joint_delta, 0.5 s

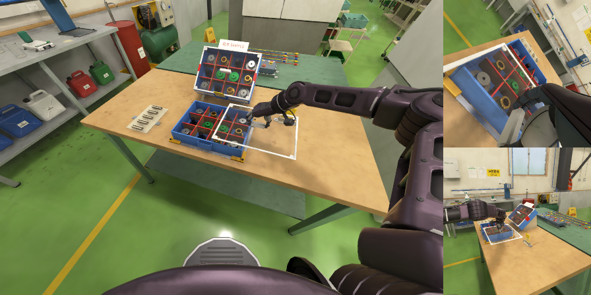R joints 103 44 -119 86 121 -36 -50, 576 -151 106, 19 -7 -98, 33 94 0, 55, tips 12 6 105, 20 73 106, 5 73 106, -9 35 47, -18 35 43. Torso joints 633. Base. Head 0 52. Camera 127 -3 527, 62 0 -79, 0 -100 0

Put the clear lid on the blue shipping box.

R473290518358500514595485t500520498i499490500m500490499r500500500l500500500 B500500500 E500499
